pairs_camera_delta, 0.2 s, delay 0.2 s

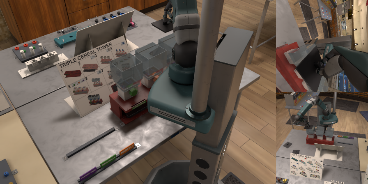R 146 -360 1339, -39 87 31, 67 50 -55, 2, tips 15 35 124, 16 59 125, 7 45 63. Base. Camera 1811, -4 -75 -66

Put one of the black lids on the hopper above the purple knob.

position x=+11 y=+14 z=-8 rotation rx=-1.5 ry=+0.3 rz=+1.1 grip=-2 thumb thumb_x=+1 thumb_y=+12 thumb_z=-4 index index_x=+2 index_y=-12 index_z=-4 middle middle_x=+0 middle_y=+0 middle_z=+1 | base forward=+0 left=+0 turn_left=+0.0
